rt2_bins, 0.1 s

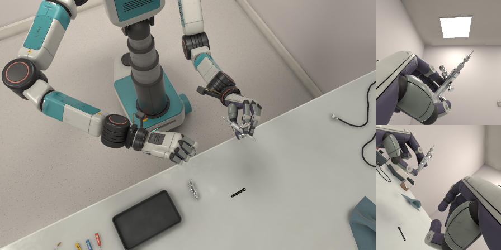R 695 -103 1037, 55 46 -70, 41 58 70, 4, tips 18 32 104, 18 64 105, 6 36 87, -9 31 78, -18 32 70. L 710 50 1081, 89 -44 -12, -34 -46 -82, 21, tips 15 -29 122, 25 -65 123, 6 -66 123, -8 -29 64, -17 -31 56. Camera 1019 -266 1928, -42 20 -89, 45 89 -1

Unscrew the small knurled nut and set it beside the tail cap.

0 124 131 137 148 142 113 244 128 128 128 128 128 128 128 128 128 128 128 128 128 128 128 128 128 128 128 128 128 239 128 128 128 128 128 128 128 128 128 128 128 128 128 128 128
